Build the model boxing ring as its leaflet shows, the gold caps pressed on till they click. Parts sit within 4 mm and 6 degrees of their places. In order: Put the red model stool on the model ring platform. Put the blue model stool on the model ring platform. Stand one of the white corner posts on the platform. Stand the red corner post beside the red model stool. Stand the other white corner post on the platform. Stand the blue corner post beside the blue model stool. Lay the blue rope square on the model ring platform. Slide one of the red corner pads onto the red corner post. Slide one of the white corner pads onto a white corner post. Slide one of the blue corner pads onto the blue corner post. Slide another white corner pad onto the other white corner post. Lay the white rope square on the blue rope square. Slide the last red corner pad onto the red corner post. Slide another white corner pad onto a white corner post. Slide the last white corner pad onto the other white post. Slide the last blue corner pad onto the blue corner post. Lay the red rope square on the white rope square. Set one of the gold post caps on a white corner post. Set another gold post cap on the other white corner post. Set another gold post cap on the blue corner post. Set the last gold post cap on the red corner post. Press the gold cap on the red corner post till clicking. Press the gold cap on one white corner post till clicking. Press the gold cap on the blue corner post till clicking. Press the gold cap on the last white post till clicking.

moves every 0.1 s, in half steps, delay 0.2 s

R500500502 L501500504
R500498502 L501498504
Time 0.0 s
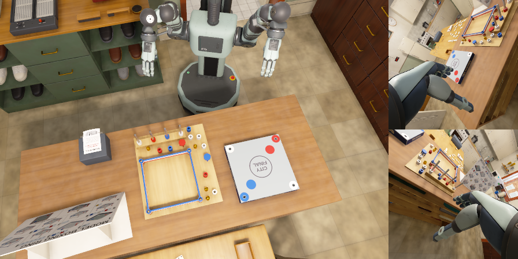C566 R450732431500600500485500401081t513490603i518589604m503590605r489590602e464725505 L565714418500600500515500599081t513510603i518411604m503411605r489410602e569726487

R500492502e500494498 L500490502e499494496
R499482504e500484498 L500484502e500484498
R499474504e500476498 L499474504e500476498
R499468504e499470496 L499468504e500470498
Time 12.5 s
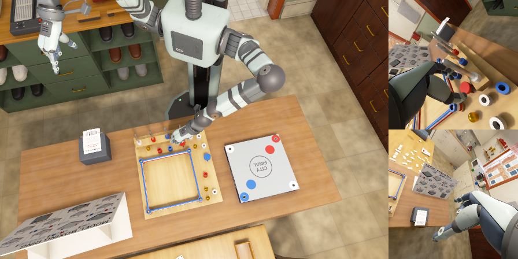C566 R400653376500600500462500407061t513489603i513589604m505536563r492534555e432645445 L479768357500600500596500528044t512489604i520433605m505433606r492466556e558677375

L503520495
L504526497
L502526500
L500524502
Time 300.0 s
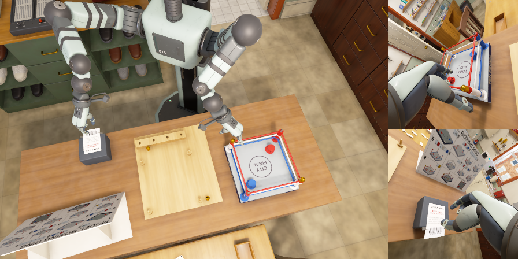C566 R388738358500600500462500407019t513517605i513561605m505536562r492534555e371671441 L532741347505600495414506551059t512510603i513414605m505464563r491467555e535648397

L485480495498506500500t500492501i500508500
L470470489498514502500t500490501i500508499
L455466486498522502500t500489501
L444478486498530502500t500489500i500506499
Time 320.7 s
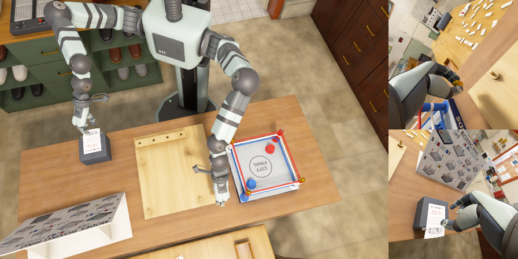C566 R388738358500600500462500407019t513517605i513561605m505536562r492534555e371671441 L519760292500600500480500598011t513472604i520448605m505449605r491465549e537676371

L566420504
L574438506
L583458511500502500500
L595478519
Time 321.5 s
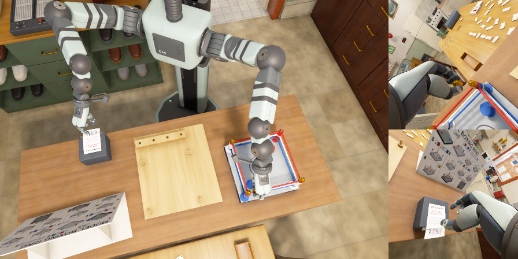C566 R388738358500600500462500407019t513517605i513561605m505536562r492534555e371671441 L556738297501600500483501599011t513472604i520448605m505448605r491464547e561667389

L578498567500504500500e548494558
L556498561e491454540
L536496552e455436523
L527494548502500498500e452446513
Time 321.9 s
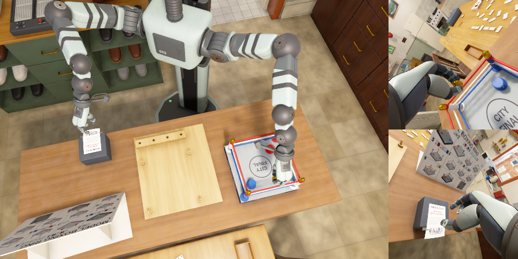C566 R389738358500600500462500407019t513517605i513561605m505536562r492534555e371671441 L573739310500600499486501599011t513472604i520448605m505448605r491464547e569664401

L527496546e463464511
L534498561500502500500e458462514
L541498586e453458519
L538494605500502502500e451460521
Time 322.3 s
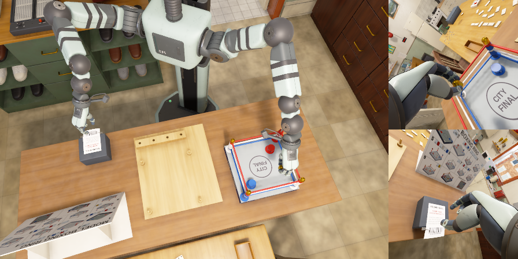C566 R388738358501600500462500407019t513517605i513561605m505536562r492534555e371671441 L578738318501600500486500599011t513471604i520448605m505448605r491464547e562656403

L531492610500502502500e457466520
L523498610500502500500e460474514
L516504607500502500500e464482505
L510516596e474494493
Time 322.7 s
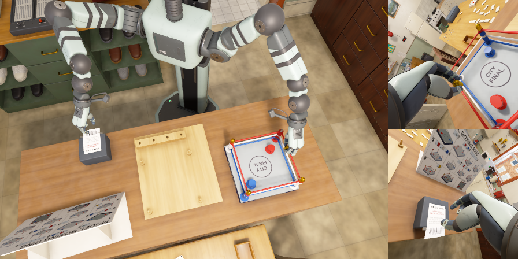C566 R388738358500600500462500407019t513517605i513561605m505536562r492534555e371671441 L586737339500600500488500599011t513471604i520448605m505448605r491464547e553648408

L507528580e486504480
L503532558e497510474
L501526536e502510479
L501514518e504508487
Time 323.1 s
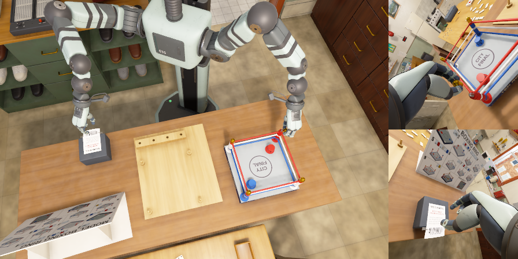C566 R388738358500600500462500407019t513517605i513561605m505536562r492534555e371671441 L587743358500600500488500599011t513471604i520448605m505448605r491464547e547646406

Le501504494
L499500504
hold
hold
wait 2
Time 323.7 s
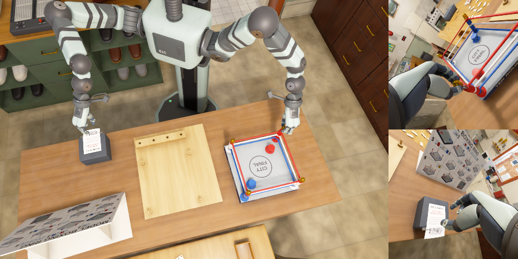C566 R388738358500600500462500407019t513517605i513561605m505536562r492534555e371671441 L588745360500600500489500599011t513471604i520448605m505448605r491464547e548647405

hold
L499498504
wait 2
L501500504496500503500e505506495
L503502504495500505500e511510492
L503506504493500505500e517512491
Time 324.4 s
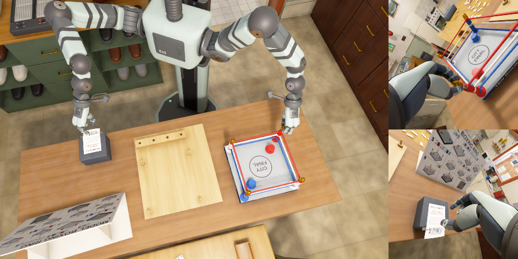C566 R388738358500600500462500407019t513517605i513561605m505536562r492534555e371671441 L588745361500600499489501599011t513471604i520448605m505448605r491464547e548647405

L503508504493500505500
L501512506e512514486
L501514504e504516477
L498516502e501516473
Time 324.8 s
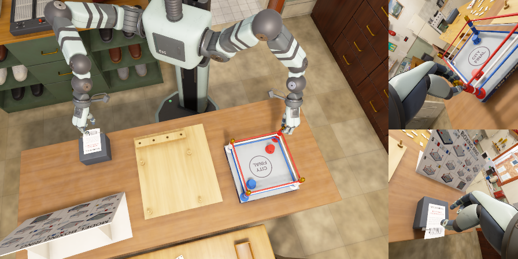C566 R388738358500600500462500407019t513517605i513561605m505536562r492534555e371671441 L588747361496600495489504599011t513471604i520448605m505448605r491464547e551649404

L498516502t501492498i499506498e504514477
L499510504e503510485
hold
hold
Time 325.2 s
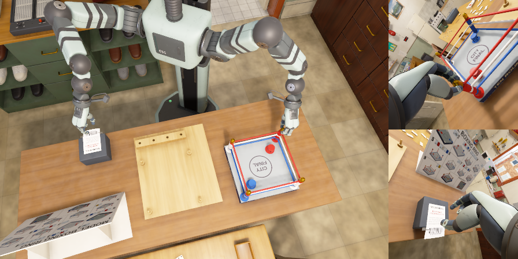C566 R388738358500600500462500407019t513517605i513561605m505536562r492534555e371671441 L588750361496600495489504599011t513472604i519448605m505449604r491464547e552652399

hold
L500500502t501493498i500504498m500502499
L500502502t500498500i500501500m500501500e495508487
Lt500501500i500499500m500499500e492512479
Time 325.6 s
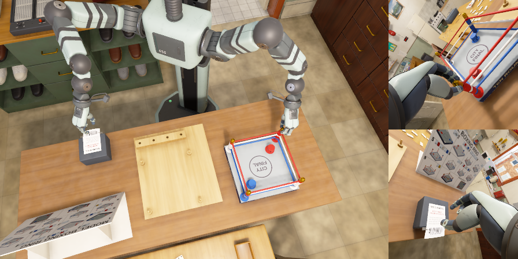C566 R388738358500600500462500407019t513517605i513561605m505536562r492534555e371671441 L588750361496600495489504599011t513472604i519448605m505449604r491464547e552652399

L498500502
Lt500501500i500499500m500499500e493508483
L498498502t500501500m500499500e492510481
L501496504t500503500i500497500m500496500e492510481
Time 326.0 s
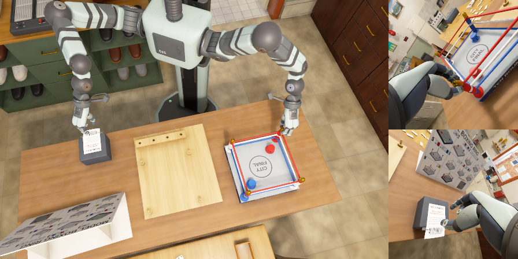C566 R388738358500600500462500407019t513517605i513561605m505536562r492534555e371671441 L588750361496600495489504599014t513474604i520447605m505448605r491464547e551654396

L500494502t500506500i500494500m500494500r500501502e491508485
L498486502i500495500r500501504e489500494
L498476502t500504500r500502505e486492503
L499462504498502498500t500502500r500501505e483484509
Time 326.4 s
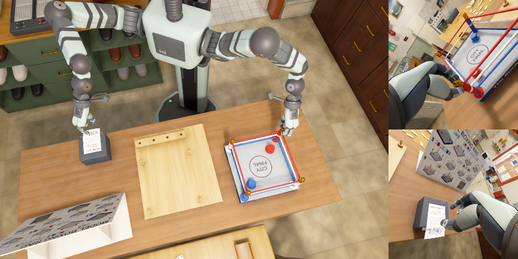C566 R388738358500600500462500407019t513517605i513561605m505536562r492534555e371671441 L588750361496600496489504599022t513477604i520443605m505443605r491465548e549655393

L499456506496502499500r500501504
L498466509491504498500t500501500r500500503
L498482509487508494500
L498492511487508494500
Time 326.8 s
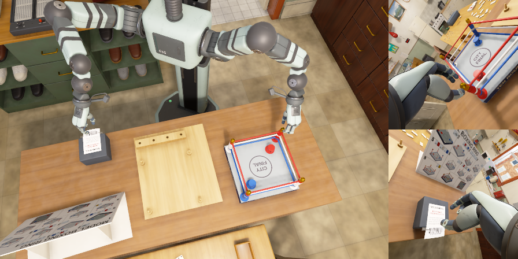C566 R388738358500600500462500407019t513517605i513561605m505536562r492534555e371671441 L588743361497600494490506599026t512480604i520441605m505441605r491467554e546653395

L500496508491504498500
L499496506496502499500
hold
hold
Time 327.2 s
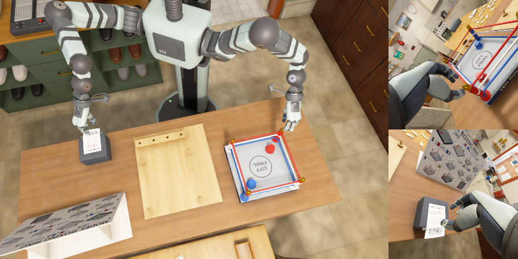C566 R388738358500600500462500407019t513517605i513561605m505536562r492534555e371671441 L588741362499599486494514599027t512480604i520441605m505441605r491466555e549651398

hold
hold
L500500502t513496500i501491501m500495502r500500502
Lt534479494i502472497m500478504r500501513
Lt543462481i502454489m500457500r498479540
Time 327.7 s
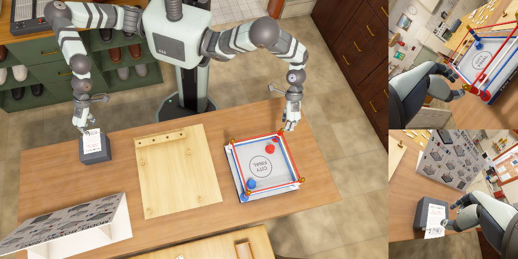C566 R388738358500600500462500407019t513517605i513561605m505536562r492534555e371671441 L588741362499599486495514599027t514480604i520440605m505441605r491466555e549651399

Lt532449467i502450478m498440483r495436540
Lt504447461i500468482m498451478r494417518
Li500484487r496428489
Lt491483487i500494494m499493494r499471487
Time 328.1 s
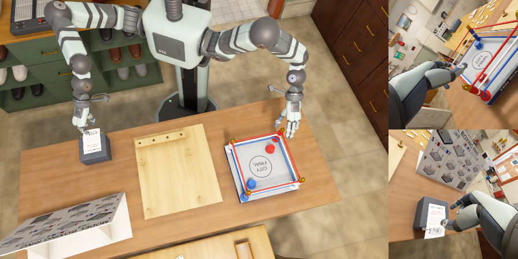C566 R388738358500600500462500407019t513517605i513561605m505536562r492534555e371671441 L588741362499599486495514599035t560432576i522387589m504382596r487415602e549651398

Lt495498500i500513508m500505504r500493494
Lt500510510i497557512m500543519r501521512
Lt494519517i495580487m501582501r504565507
Lt484526519i496566460m501584463r506583475
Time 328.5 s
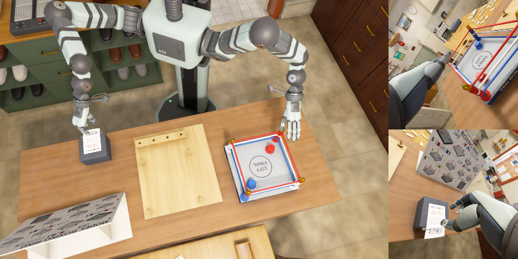C566 R388738358500600500462500407019t513517605i513561605m505536562r492534555e371671441 L588741362499599486495514599019t550415564i522389590m504377592r486385588e549651398

Lt480522513i497531459m500554451r505563454
Lt485514507m500516463r502525454
Lt492505502
Lt498503501i500500496m500500494
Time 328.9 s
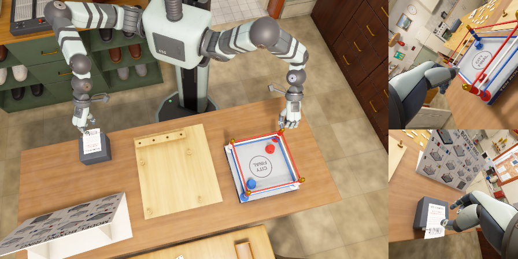C566 R388738358500600500462500407019t513517605i513561605m505536562r492534555e371671441 L588741362499599486495514599000t531442584i517465558m504467561r492469558e549651398

L499500504m500499495r500500497
L499518504498500498500
L497536507493500497500
L498548509493500497500
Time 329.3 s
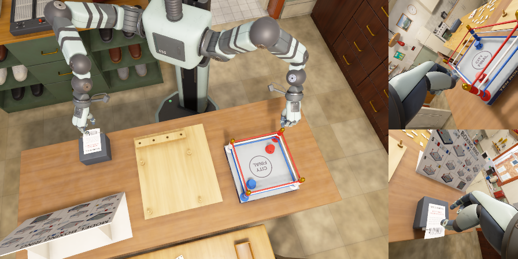C566 R388738358500600500462500407019t513517605i513561605m505536562r492534555e371671441 L588743362500599485495515599000t529444585i517465554m504466554r491469550e550652398

L500546508494500499500
L499538506
L498530502
L496524503500500498500e510520486
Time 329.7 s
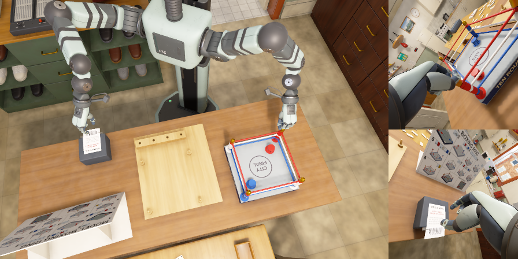C566 R388738358500600500462500407019t513517605i513561605m505536562r492534555e371671441 L588751363500598481495519598000t530445585i517465554m504466553r491469550e556656398

L496522503e506522480
L497526505t499500500m500500501e508524478
L501532504e512526479
L503536504i500500499e512524486
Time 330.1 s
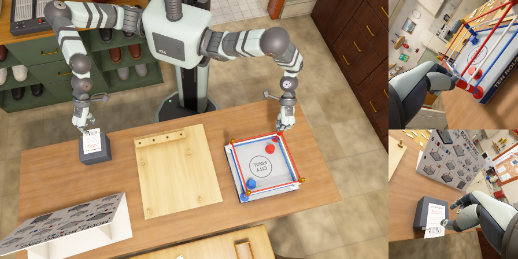C566 R387738358501600500462500407019t513517605i513561605m505536562r492534555e371671440 L587754363502598479495521598000t530445586i517465554m505466553r491469550e559660395

L503538504
Lm500500502
Lt499500500i501500499
L503538506
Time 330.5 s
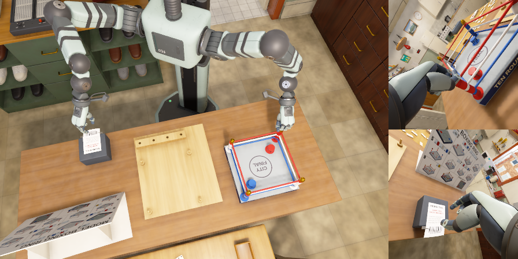C566 R387738359501600500462500407019t513517605i513561605m505536562r492534555e371671440 L587755362502597478496522597000t529445586i517465554m505466552r491469550e560661394

hold
Lm499501501
hold
L505532507
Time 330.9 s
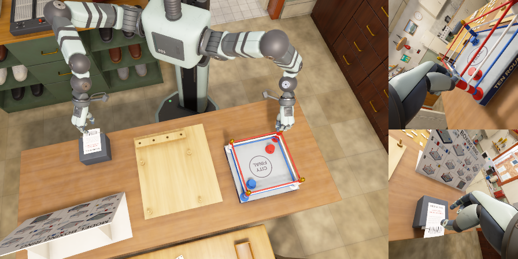C566 R387738359501600500462500407019t513517605i513561605m505536562r492534555e371671440 L587755362502597478496522597000t529445586i517464553m505465554r491469550e560661394

L505518507i500501500m499502501
L503504506i500502501
L503486504t499500499
L501472504
L496466503m500500499
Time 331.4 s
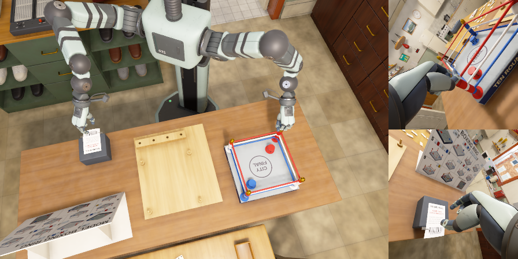C566 R388738358500600500462500407019t513517605i513561605m505536562r492534555e371671441 L587755363501598480495520598000t529445586i517465553m504467555r491469550e557660394

L491464504i500499500m500499499
L480458500500504500500t500499500
L466454494500510500500
L451464489500516500500
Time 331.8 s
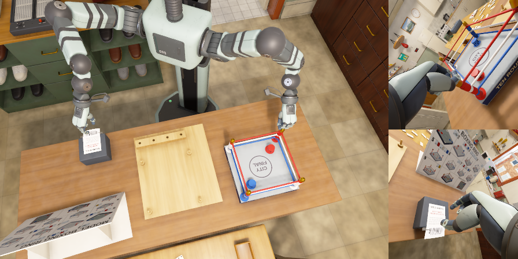C566 R388738358500600500462500407019t513517605i513561605m505536562r492534555e371671441 L587749363501598481495519598000t529446585i517465553m504467554r491469550e554657395

L439478487500522500500
L430494487500528500500e474488501
L424502486500532500500e486486511
L426504486500534500500
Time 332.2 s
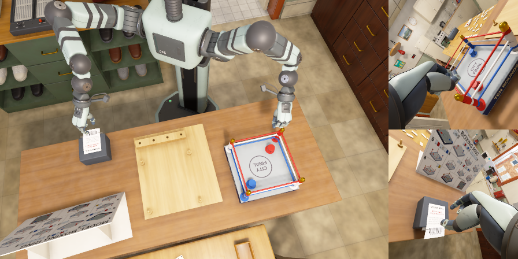C566 R388738358500600500462500407019t513517605i513561605m505536562r492534555e371671441 L578742360499598481506519598000t529445585i517465553m504467554r491469550e545652396

L428504487500536500500
L430506485500536502500
L428506483500536502500
L426506484498536500500
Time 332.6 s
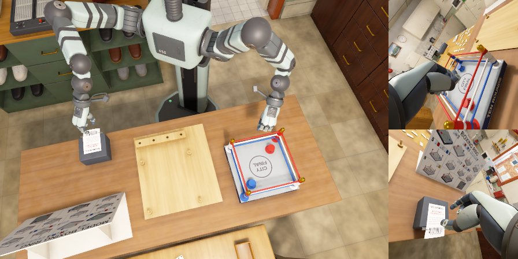C566 R388738358500600500462500407019t513517605i513561605m505536562r492534555e371671441 L562743357495598482529519594000t529445585i517465553m504467554r491469550e542650396

L424506484498534500500
L426512486500528500500e477504488
L435514488500522500500e489500496
L454512492500514500500e495502497
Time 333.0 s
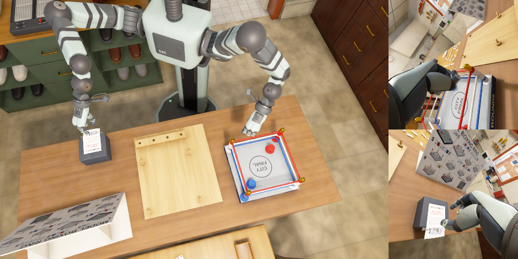C566 R388738358500600500462500407019t513517605i513561605m505536562r492534555e371671441 L547744353490598483552519583000t529445585i517465553m504467554r491469550e537651393

L475508497500508500500
L490504500
hold
hold
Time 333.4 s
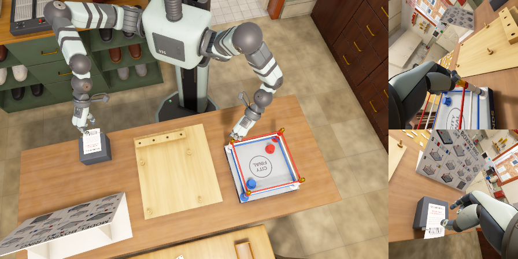C566 R388738358500600500462500407019t513517605i513561605m505536562r492534555e371671441 L536747351489598485562519577000t529445585i517465553m504467554r491469550e535651393

L500526502
L500550502500500502500
L502550500
L502532500
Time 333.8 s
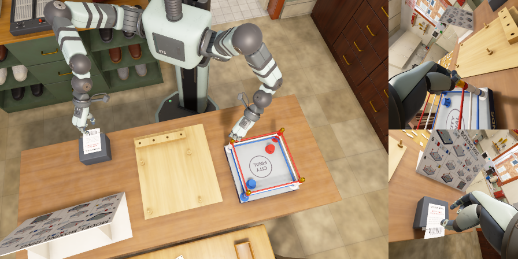C566 R388738358501600500462500407019t513517605i513561605m505536562r492534555e371671441 L536751351488598485562519576000t529445585i517465553m504467554r491469550e538654389

L501526506
L499530506
L501532504
L503534504
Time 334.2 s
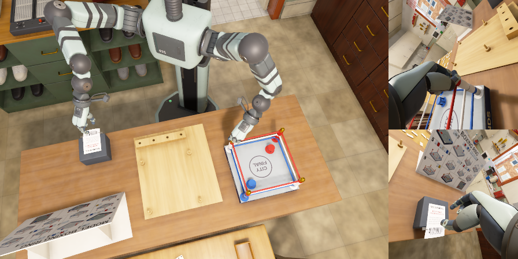C566 R388738358500600500462500407019t513517605i513561605m505536562r492534555e371671441 L536755350487598484562521576000t529445585i517465553m504466553r491469550e541656387

L503536506m500500501
hold
hold
L503520506m500500501
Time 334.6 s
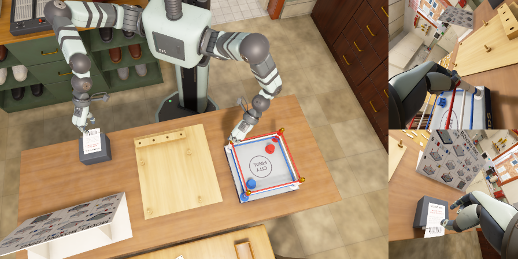C566 R388738359501600500462500407019t513517605i513561605m505536562r492534555e371671440 L536755350486597482561523576000t529445585i517464553m505466553r491469550e542657387

L503504506i500501500
L501488504i500501500
L501472504
L501464504
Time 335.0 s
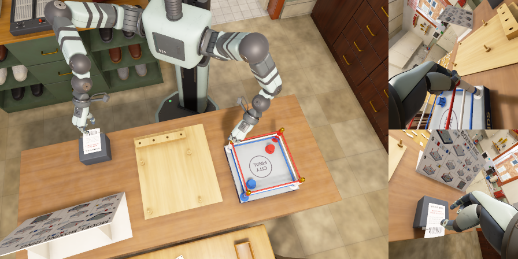C566 R388738358501600500462500407019t513517605i513561605m505536562r492534555e371671440 L536755350487598484562521576000t529445585i517464553m505466554r491469550e541656388

L500464502
L502460487
L507454470
L511462451
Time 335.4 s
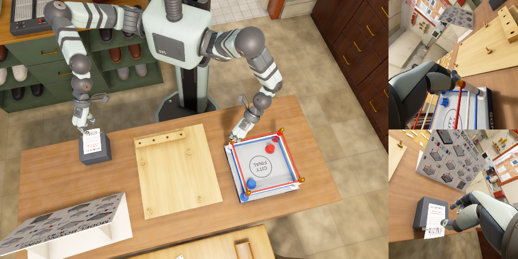C566 R388738358500600500462500407019t513517605i513561605m505536562r492534555e371671441 L536748350488598485562519576000t529445585i517465553m505466554r491469550e536651392

L515478438
L520496421
L522508410
L522512402
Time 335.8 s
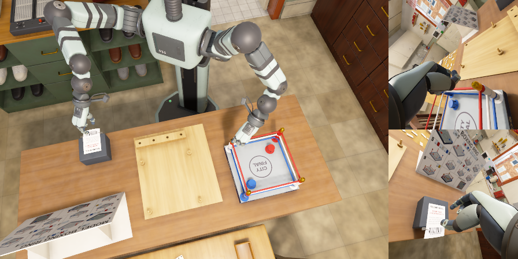C566 R388738358500600500462500407019t513517605i513561605m505536562r492534555e371671441 L538742340488598486562519576000t529445585i517465553m505466554r491469550e535651392

L524512402
L522512402
L523512404
L520510413
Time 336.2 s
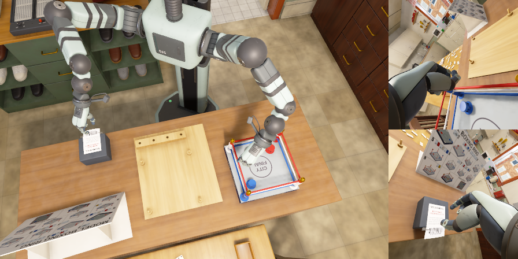C566 R388738358500600500462500407019t513517605i513561605m505536562r492534555e371671441 L543744320488598486562518576000t529445585i517465553m505466554r491469550e541660384

L516508426
L510506447
L507502470
L502498489
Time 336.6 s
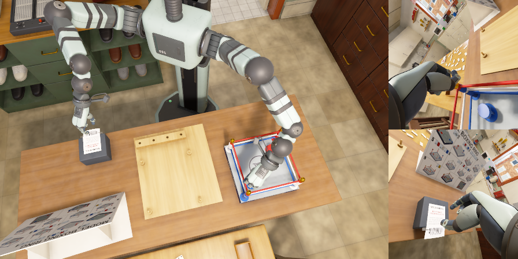C566 R388738358500600500462500407019t513517605i513561605m505536562r492534555e371671441 L548747300488598486562518577000t529445585i517465553m505466554r491469550e549675376

hold
hold
L500498502498500500500
hold
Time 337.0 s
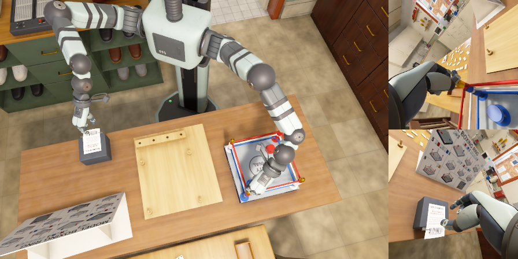C566 R388738358500600500462500407019t513517605i513561605m505536562r492534555e371671441 L548747297488598486562519577000t529445585i517465553m505466554r491469550e550676376

hold
L499524504
L497546507
L499546506
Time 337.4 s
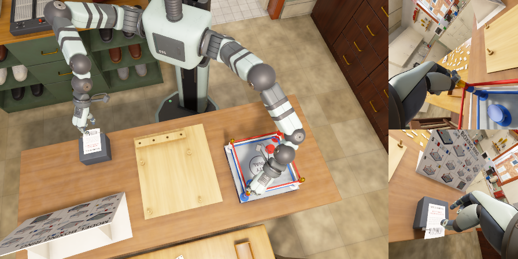C566 R388738358500600500462500407019t513517605i513561605m505536562r492534555e371671441 L548747296488598485561519576000t529445585i517465553m505466554r491469550e550677376

L499530504
L501526506
L501528506
L503534504
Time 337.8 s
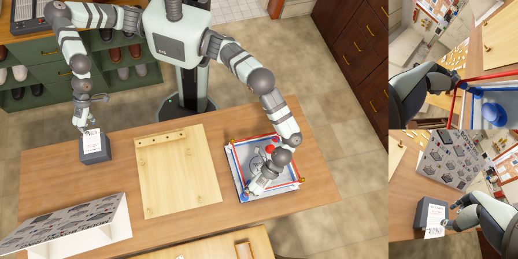C566 R388738358500600500462500407019t513517605i513561605m505536562r492534555e371671441 L548754297487598484562520576000t529445585i517465553m505466554r491469550e551681374

L503536504
Lm500500501
hold
L505536507507498497500
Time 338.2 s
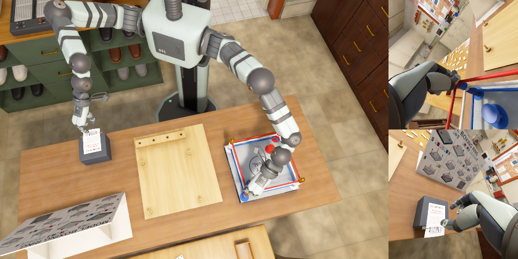C566 R388738359501600500462500407019t513517605i513561605m505536562r492534555e371671440 L548755296487598482562522576000t529445585i517465553m505466553r491469550e551682373

hold
hold
L505522507
L505506507m499501502
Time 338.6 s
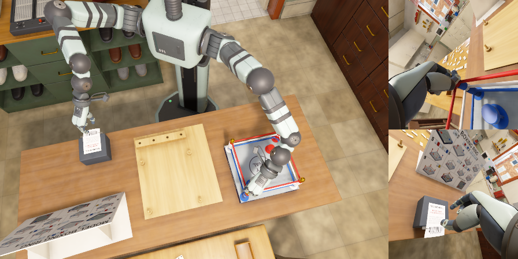C566 R388738359501600500462500407019t513517605i513561605m505536562r492534555e371671440 L548755296488598482561522576000t529445585i517465553m505466552r491469550e550682373

L503490506506500499500m499501502
L501474506
L501464506m500500501
L504462509m501499500
